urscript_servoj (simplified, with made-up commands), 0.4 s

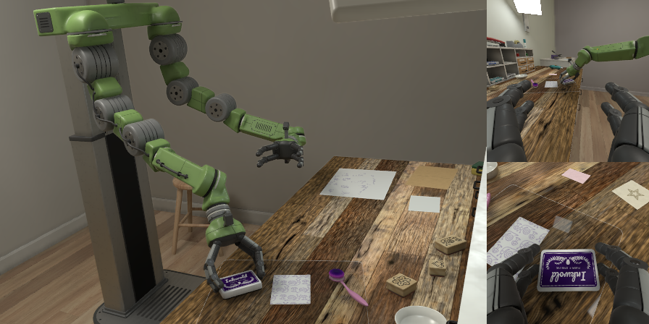R joints 21 24 34 23 145 50 -70, 703 -502 37, 50 -46 -73, -68 -74 0, 84, tips 18 -50 146, 18 50 147, -18 54 146, -18 -54 146. L joints 4 14 41 20 123 -101 16, 611 -20 168, 18 -98 0, -98 -18 0, 114, tips 18 65 146, 18 -65 147, -18 -65 147, -18 65 147. Torso joints 687. Camera 1193 -1327 627, -46 84 -31, 89 45 -9
right: servoj([0.3626, 0.4225, 0.5958, 0.4090, 2.5304, 0.8687, -1.2266])
right: rq_move(85)
right: set_thumb([0.018, -0.050, 0.146])
right: set_index([0.018, 0.050, 0.147])
right: set_middle([-0.018, 0.054, 0.146])
right: set_ring([-0.018, -0.054, 0.146])
left: servoj([0.0627, 0.2459, 0.7167, 0.3457, 2.1465, -1.7591, 0.2793])
left: rq_move(24)
left: set_thumb([0.018, 0.065, 0.146])
left: set_index([0.018, -0.065, 0.147])
left: set_middle([-0.018, -0.065, 0.147])
left: set_ring([-0.018, 0.065, 0.147])
set_torso([0.687])

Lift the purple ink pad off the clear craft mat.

right: servoj([0.3228, 0.1333, 0.7488, 0.6319, 2.4794, 0.7359, -1.1719])
right: rq_move(84)
right: set_index([0.018, 0.050, 0.146])
right: set_middle([-0.018, 0.041, 0.147])
right: set_ring([-0.018, -0.040, 0.147])
left: servoj([0.0628, 0.2440, 0.7184, 0.3467, 2.1465, -1.7592, 0.2800])
